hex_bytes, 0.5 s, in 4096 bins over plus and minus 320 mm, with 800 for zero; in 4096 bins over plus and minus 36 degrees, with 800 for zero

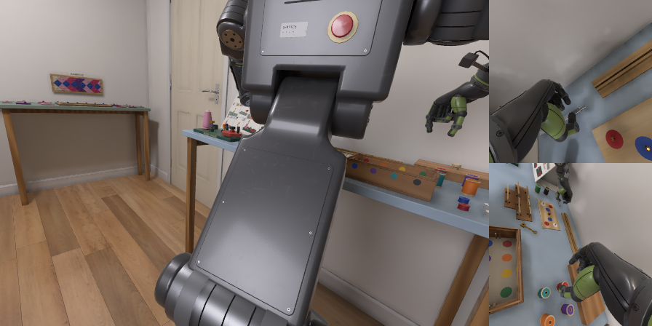R 583 41 656, 0 100 0, -11 0 99, 33, tips 16 14 124, 15 80 125, 6 44 74, -10 40 66, -21 40 59. L 373 176 1100, 0 100 -1, -71 -1 -70, 9, tips 18 -30 106, 18 -64 108, 6 -43 74, -10 -40 66, -22 -39 59. Base. Camera 1005, 3 28 96, 100 -9 0

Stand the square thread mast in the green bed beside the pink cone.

8027FE7FF800800800A7C8008008008008008008008008008008008008008008007FA7F7846800800800E85800800800800800800800800800800800800800800800800800800
